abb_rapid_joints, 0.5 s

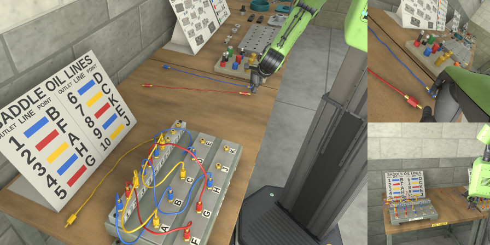R joints -54 32 125 -100 153, 50 -373 32, 4 -3 -100, -65 -76 0, 14, tips 17 26 106, 17 67 108, 7 44 74, -10 40 66. Torso joints 869. Base. Camera 880 273 706, -45 -61 -65, -82 57 3
MoveAbsJ [-53.5,32.4,124.9,-99.6,153.2], vmax, fine, tool0;
g_MoveTo 14.4;
Set_thumb [17.1,26.2,106.4];
Set_index [17.2,67.5,107.7];
Set_middle [6.6,43.9,74.4];
Set_ring [-9.8,40.1,65.9];
Set_torso [868.5];
Set_base [0.0,0.0,0.0];

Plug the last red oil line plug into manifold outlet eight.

MoveAbsJ [-49.7,31.6,121.3,-99.8,158.3], vmax, fine, tool0;
Set_thumb [17.1,26.5,106.4];
Set_index [17.1,67.3,107.7];
Set_middle [6.6,43.3,74.2];
Set_ring [-9.9,40.1,65.3];
